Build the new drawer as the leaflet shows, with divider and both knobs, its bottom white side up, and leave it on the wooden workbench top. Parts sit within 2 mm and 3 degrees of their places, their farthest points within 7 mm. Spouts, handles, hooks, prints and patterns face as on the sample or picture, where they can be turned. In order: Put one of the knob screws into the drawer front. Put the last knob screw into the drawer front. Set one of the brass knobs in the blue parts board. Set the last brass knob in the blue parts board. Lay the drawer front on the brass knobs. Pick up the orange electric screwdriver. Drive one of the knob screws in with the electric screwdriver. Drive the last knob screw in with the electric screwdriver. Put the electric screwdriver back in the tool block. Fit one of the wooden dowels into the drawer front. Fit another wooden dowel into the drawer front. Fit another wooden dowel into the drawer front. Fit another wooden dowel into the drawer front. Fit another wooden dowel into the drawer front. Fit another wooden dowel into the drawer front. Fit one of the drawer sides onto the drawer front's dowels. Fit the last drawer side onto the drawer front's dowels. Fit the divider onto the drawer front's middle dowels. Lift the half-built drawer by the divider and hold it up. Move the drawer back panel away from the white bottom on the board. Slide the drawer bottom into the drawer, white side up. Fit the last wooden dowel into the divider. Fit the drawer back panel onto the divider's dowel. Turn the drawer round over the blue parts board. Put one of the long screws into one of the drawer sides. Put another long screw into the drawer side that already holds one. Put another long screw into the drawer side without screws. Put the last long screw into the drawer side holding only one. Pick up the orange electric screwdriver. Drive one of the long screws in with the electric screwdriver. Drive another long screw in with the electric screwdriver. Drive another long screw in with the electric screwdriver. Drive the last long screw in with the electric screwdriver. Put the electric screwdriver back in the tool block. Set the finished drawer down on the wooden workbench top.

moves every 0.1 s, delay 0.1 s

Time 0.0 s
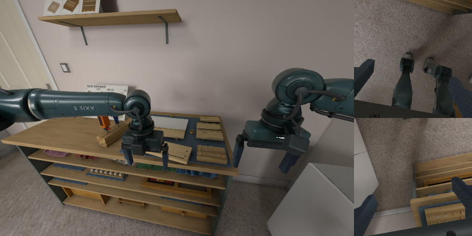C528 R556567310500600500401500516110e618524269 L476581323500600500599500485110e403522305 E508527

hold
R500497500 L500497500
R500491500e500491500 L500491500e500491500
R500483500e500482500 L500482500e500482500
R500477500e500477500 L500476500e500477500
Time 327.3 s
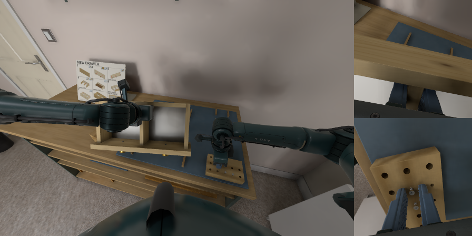C542 R546626316517598495526501597014e607563294 L468578351508556583600500491014e392528290 E495542

hold
hold
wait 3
R501490499
R501480499
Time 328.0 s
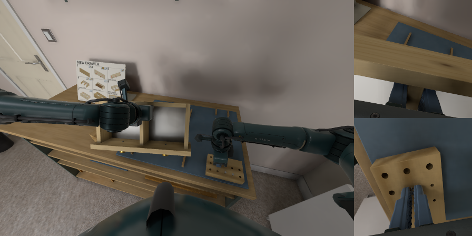C542 R546626316517598495526501597006e607563294 L468578351508556583600500491014e392528290 E495542

R500472500500500501500e504485502
R499470502501500504500
R496474506501500509500
R494481510502500514500
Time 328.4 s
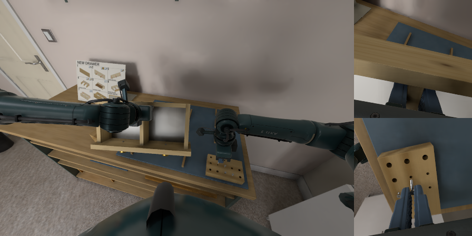C542 R546616317514599496526500597006e609558294 L468578351508556583600500491014e392528290 E495542

R493484513503499518500
R492485514503499519500
R492484514502499519500
R492483513502499520500
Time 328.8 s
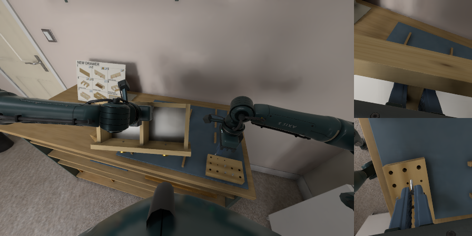C542 R543608322490600499525503597006e615555288 L468578351508556583600500491014e392528290 E495542

R492483513503499520500
R492483513503499519500
R492482514503499519500
R492482514503499519500
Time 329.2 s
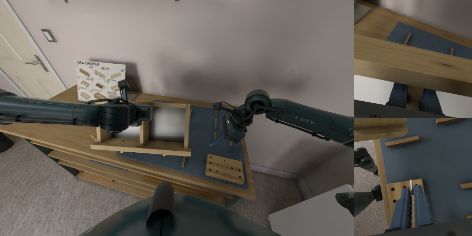C542 R540601328462593502521506597006e621553281 L468578351508556583600500491014e392528290 E495542

R493482513503499519500
R493481513502500520500
R493480513502500520500
R494480514503499519500
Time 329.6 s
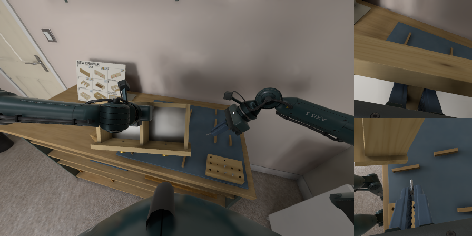C542 R536593334437578505518508598006e623554277 L468578351508556583600500491014e392528290 E495542

R494481513503499519500
R494481513503499519500
R494480513503499519500
R494479513503499519500
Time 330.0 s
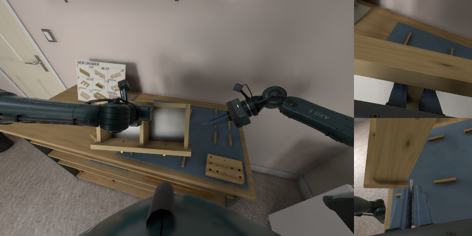C542 R534585340418556507515508599006e623556275 L468578351508556583600500491014e392528290 E495542

R495479513502499520500
R495480512502499519500
R494483511502499517500e493512505
R492486509502500513500
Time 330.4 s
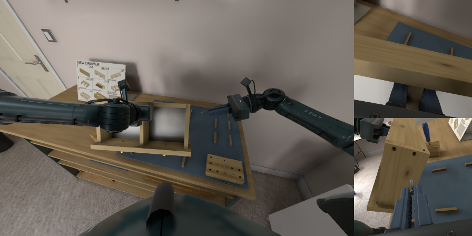C542 R531576346405530508511508599006e621562276 L468578351508556583600500491014e392528290 E495542

R487491506501500508500
R485496502
R490499500
R496500499
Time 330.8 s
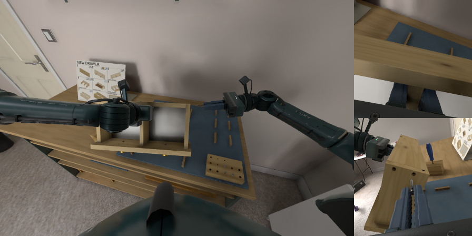C542 R526572349402517508509508599006e618565279 L468578351508556583600500491014e392528290 E495542

hold
hold
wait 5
R496500501501501501500
R491500503
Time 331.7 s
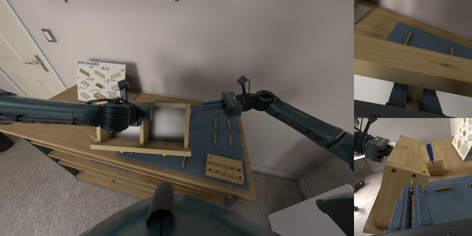C542 R525572349402518508510508599006e617566280 L468578351508556583600500491014e392528290 E495542

R490501502500501501500
R493502501
R495502500
R495502499
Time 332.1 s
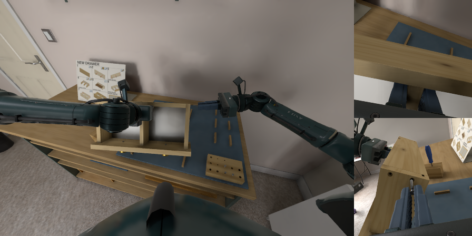C542 R522573350402516509511507599006e616567281 L468578351508556583600500491014e392528290 E495542

R492501500
R490500500
R489499500
R489499500499500500500
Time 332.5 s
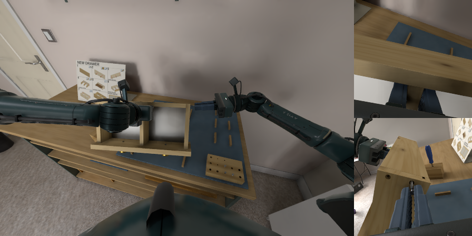C542 R518573351402516509511508599006e614568283 L468578351508556583600500491014e392528290 E495542

R493499500492500501500
R497500499485500502500
R498500498481500502500
R498499498480500502500
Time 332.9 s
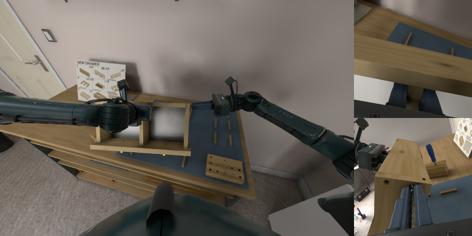C542 R516574351402516508511522597006e613568285 L467578351507556583600500492014e392528290 E495542

R498499498480500502500
R498499498481500502500
R498499498481500502500
R498499498480500502500
